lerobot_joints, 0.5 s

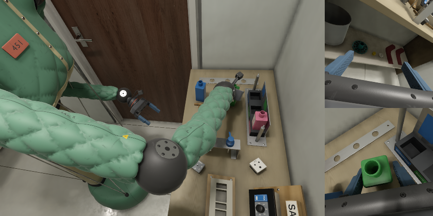R joints 70 13 -111 76 60 -21 21, 826 187 877, 32 58 -75, 88 -48 0, 62. L joints -39 -4 1 112 63 -30 123, 397 130 756, 79 -43 -44, -31 -89 33, 110. Torso joints 920. Base. Camera 666 -476 1693, -19 57 -80, 98 9 -17
{"right_j1.pos": 70.5, "right_j2.pos": 13.2, "right_j3.pos": -110.5, "right_j4.pos": 75.8, "right_j5.pos": 60.3, "right_j6.pos": -21.3, "right_j7.pos": 20.6, "right_grip.pos": 57, "left_j1.pos": -38.8, "left_j2.pos": -4.1, "left_j3.pos": 0.5, "left_j4.pos": 112.5, "left_j5.pos": 63.4, "left_j6.pos": -30.3, "left_j7.pos": 123.3, "left_grip.pos": 100, "t1.pos": 920.1, "forward.pos": 0.0, "left.pos": 0.0, "turn_left.pos": 0.0}

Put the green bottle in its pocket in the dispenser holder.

{"right_j1.pos": 70.9, "right_j2.pos": 13.1, "right_j3.pos": -111.1, "right_j4.pos": 75.7, "right_j5.pos": 61.7, "right_j6.pos": -20.8, "right_j7.pos": 19.4, "right_grip.pos": 36, "left_j1.pos": -38.8, "left_j2.pos": -4.1, "left_j3.pos": 0.6, "left_j4.pos": 112.5, "left_j5.pos": 63.4, "left_j6.pos": -30.3, "left_j7.pos": 123.3, "left_grip.pos": 100, "t1.pos": 920.2, "forward.pos": 0.0, "left.pos": 0.0, "turn_left.pos": 0.0}
